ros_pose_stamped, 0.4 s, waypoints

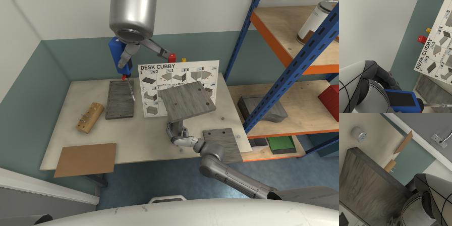R 502 -62 928, 97 23 1, -22 97 -8, 11, tips 16 34 134, 25 61 135, 5 61 135, -11 59 131. L 551 97 1273, 11 50 -86, -98 19 -1, 35, tips 14 -22 134, 27 -71 135, 8 -74 135, -11 -73 131. Base. Head -5 56. Camera 126 -7 1585, 56 -5 -83, -9 -100 0
right_pose: {position: {x: 0.5018, y: -0.0625, z: 0.9279}, orientation: {x: -0.109, y: 0.694, z: 0.051, w: 0.710}}
right_gripper: {position: 0.0110}
right_thumb: {thumb_x: 0.0158, thumb_y: 0.0335, thumb_z: 0.1339}
right_index: {index_x: 0.0252, index_y: 0.0610, index_z: 0.1353}
right_middle: {middle_x: 0.0053, middle_y: 0.0605, middle_z: 0.1351}
right_ring: {ring_x: -0.0109, ring_y: 0.0595, ring_z: 0.1312}
left_pose: {position: {x: 0.5508, y: 0.0967, z: 1.2727}, orientation: {x: -0.614, y: 0.744, z: 0.164, w: 0.207}}
left_gripper: {position: 0.0350}
left_thumb: {thumb_x: 0.0138, thumb_y: -0.0216, thumb_z: 0.1342}
left_index: {index_x: 0.0267, index_y: -0.0714, index_z: 0.1352}
left_middle: {middle_x: 0.0083, middle_y: -0.0741, middle_z: 0.1351}
left_ring: {ring_x: -0.0110, ring_y: -0.0731, ring_z: 0.1312}
base: {forward: 0.0000, left: 0.0000, turn_left: 0.000}
head: {pan: -0.089, tilt: 0.976}

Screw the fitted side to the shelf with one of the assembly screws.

right_pose: {position: {x: 0.5012, y: -0.0629, z: 0.9275}, orientation: {x: -0.111, y: 0.694, z: 0.049, w: 0.710}}
right_gripper: {position: 0.0005}
right_thumb: {thumb_x: 0.0198, thumb_y: 0.0895, thumb_z: 0.0989}
right_index: {index_x: 0.0177, index_y: 0.0261, index_z: 0.1134}
right_middle: {middle_x: 0.0058, middle_y: 0.0465, middle_z: 0.1280}
right_ring: {ring_x: -0.0108, ring_y: 0.0517, ring_z: 0.1272}
left_pose: {position: {x: 0.5080, y: -0.0317, z: 1.3328}, orientation: {x: -0.547, y: 0.793, z: 0.147, w: 0.222}}
left_gripper: {position: 0.0201}
left_thumb: {thumb_x: 0.0208, thumb_y: -0.0816, thumb_z: 0.1022}
left_index: {index_x: 0.0211, index_y: -0.0392, index_z: 0.1211}
left_middle: {middle_x: 0.0062, middle_y: -0.0521, middle_z: 0.1252}
left_ring: {ring_x: -0.0110, ring_y: -0.0630, ring_z: 0.1282}
